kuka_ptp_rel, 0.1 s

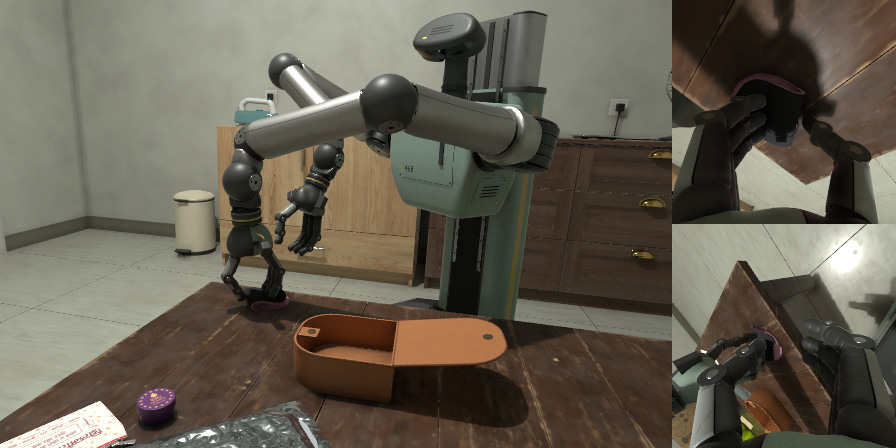R joints 124 25 -121 139 -62 -21 9, 462 -96 96, 50 9 -86, -85 -14 -51, 42, tips 0 -31 145, 23 29 147, 0 29 147, -23 29 147. L joints 104 -1 -119 65 -71 30 -28, 587 5 33, -10 0 -99, 99 -6 -10, 42, tips 0 31 145, 23 -29 147, 0 -29 147, -23 -29 146. Torso joints 284. Camera 885 809 379, -51 -83 -23, -86 52 3

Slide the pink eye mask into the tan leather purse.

L: PTP_REL {A1 -0.14, A2 -0.27, A3 -0.15, A4 -0.47, A5 0.04, A6 0.12, A7 -0.16}
L: GRIP(42.5)
